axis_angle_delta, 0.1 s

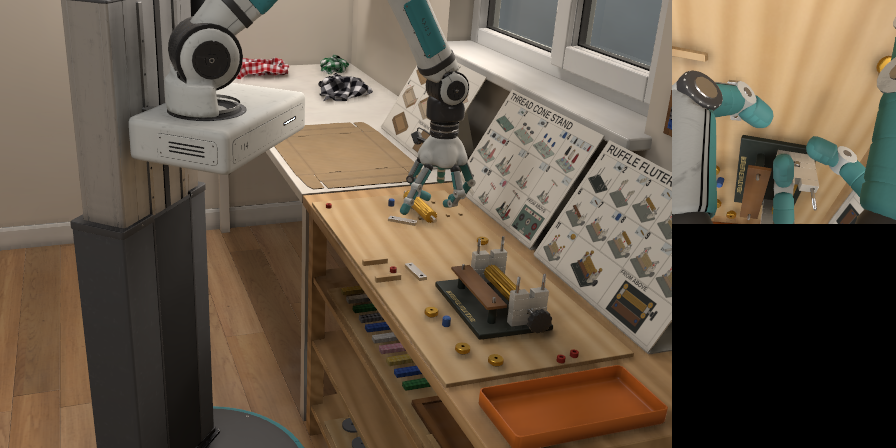R 430 327 143, 2 -1 -100, 100 -5 2, 38, tips 0 -27 133, 111 -36 131, 16 22 133, -16 22 133, -113 -36 129. Base. Camera 838 -1254 792, -35 85 -40, 92 39 3

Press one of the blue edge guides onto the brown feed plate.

position: -3.9 5.1 0.0; rotation: 0.04 0.02 -1.00 11.5; gripper: 3.9; thumb: 0.0 0.0 0.0; index: 0.3 -0.1 -0.3; middle: 0.0 0.0 0.0; ring: 0.0 0.0 0.0; little: 0.0 0.0 0.0
base: 0.0 0.0 0.0
